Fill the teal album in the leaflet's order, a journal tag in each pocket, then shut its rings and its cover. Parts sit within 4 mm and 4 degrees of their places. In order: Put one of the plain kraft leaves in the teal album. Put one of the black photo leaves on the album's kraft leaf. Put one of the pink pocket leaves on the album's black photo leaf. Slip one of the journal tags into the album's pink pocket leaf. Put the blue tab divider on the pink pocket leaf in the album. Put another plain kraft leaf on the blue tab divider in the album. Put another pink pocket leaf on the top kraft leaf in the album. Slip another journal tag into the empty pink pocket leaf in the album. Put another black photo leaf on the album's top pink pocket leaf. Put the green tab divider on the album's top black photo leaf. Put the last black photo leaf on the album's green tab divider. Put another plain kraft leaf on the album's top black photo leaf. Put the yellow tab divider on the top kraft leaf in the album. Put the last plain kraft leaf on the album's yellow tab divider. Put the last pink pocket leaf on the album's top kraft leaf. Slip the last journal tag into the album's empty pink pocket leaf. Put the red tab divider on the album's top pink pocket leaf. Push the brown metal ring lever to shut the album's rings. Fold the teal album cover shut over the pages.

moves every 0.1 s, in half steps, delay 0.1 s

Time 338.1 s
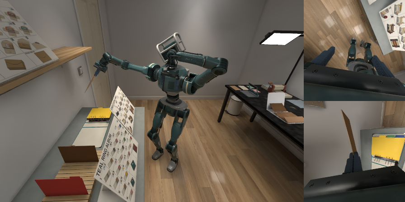C529 R373609554437578497576563517000e434601617 L535599474499600500425499566110e607557457

E617498
E630498
E627498
E608498
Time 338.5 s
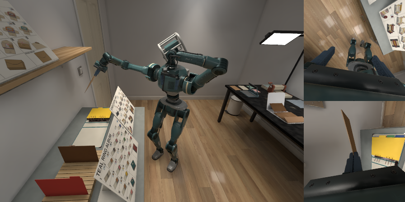C529 R373609554437578497576563517000e434601617 L535599474499600500425499566110e607557457

E576498
hold
hold
hold
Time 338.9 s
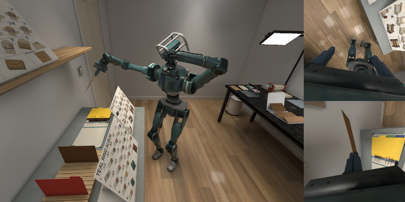C529 R373609554437578497576563517000e434601617 L535599474499600500425499566110e607557457

hold
hold
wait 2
R501506498492504498500
R501514498482508495500
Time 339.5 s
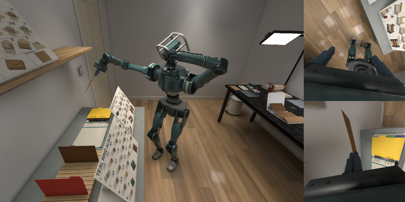C529 R373609554437578497576563516000e434601618 L535599474499600500425499566110e607557457

R502526496468514492500
R501536494455518487500
R502542492448522483500
R502544492447524480500
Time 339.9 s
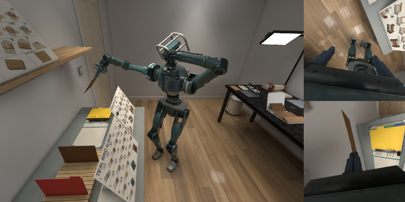C529 R374615553443580482582557491000e437605624 L535599474499600500425499566110e607557457

R505544491446524478500
R505542491446524473500
R504542493450524471500
R504544493449524468500
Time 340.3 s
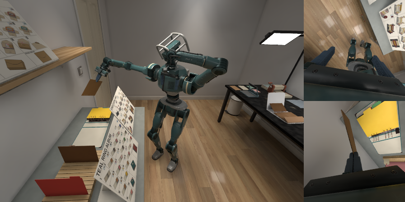C529 R374625551452578460585530458000e442608632 L535599474499600500425499566110e607557457

R504542493453522465500
R504542493455522462500
R506542494456520460500
R507540492457518458500
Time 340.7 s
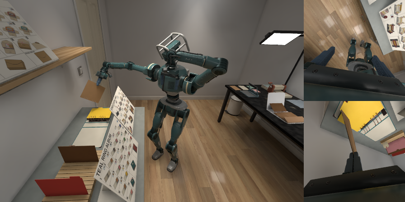C529 R375634549465572440579489440000e445609637 L535599474499600500425499566110e607557457

R506540494460518453500
R506542494462516452500
R506550494463516450500
R506560494466514450500
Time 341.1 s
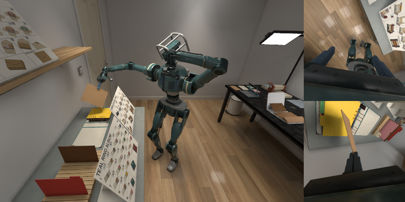C529 R376644548480561424560446441000e446609638 L535599474499600500425499566110e607557457

R507572495468510446500
R507582495469508444500
R505582496472508446500
R505576496477506451500
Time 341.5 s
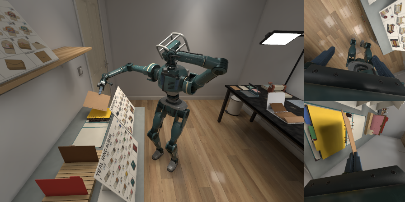C529 R378660547496547412527416453000e441613632 L535599474499600500425499566110e607557457

R505558496483504461500
R502538496488502475500e483516468
R500516500495502488500
R500502500
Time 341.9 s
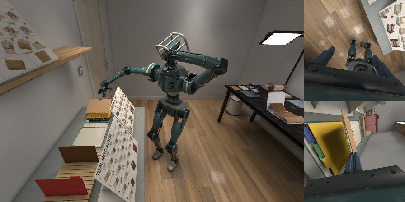C529 R378671547504537407503407463000e437617625 L535598474499600500425499566110e607557457

hold
hold
R499504497
R500508496
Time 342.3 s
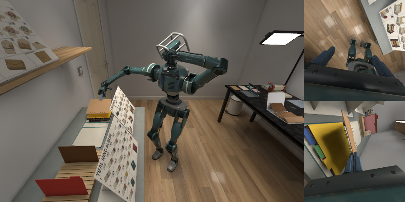C529 R378671547504537407502407463000e437617625 L535599474499600500425499566110e607557457

R501514494
R499518493
R499518493
R498518495
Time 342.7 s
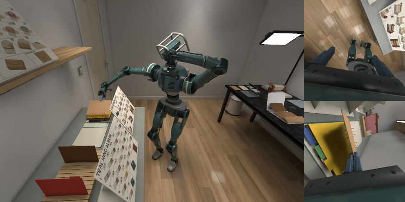C529 R378675545504537407502407463000e437619623 L535599474499600500425499566110e607557457

R500518496
R501518498
R501516498
R500518500
